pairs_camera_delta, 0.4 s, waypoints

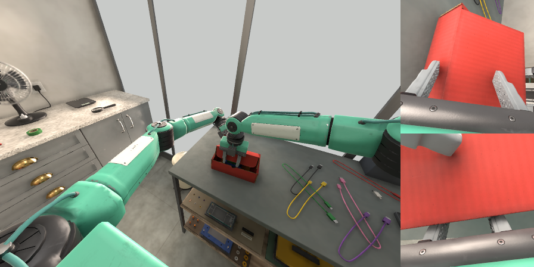R 142 131 620, 1 82 57, 91 23 -34, 50. L 187 69 710, 45 83 -32, -28 -20 -94, 80. Base. Camera 547, 0 -82 -57

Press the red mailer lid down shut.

R: position x=-1 y=+3 z=-1 rotation rx=+2.9 ry=+0.7 rz=-1.0 grip=-1 | L: position x=-1 y=+5 z=-1 rotation rx=+6.7 ry=+2.1 rz=-2.4 grip=-1 | base forward=+0 left=+0 turn_left=+0.0
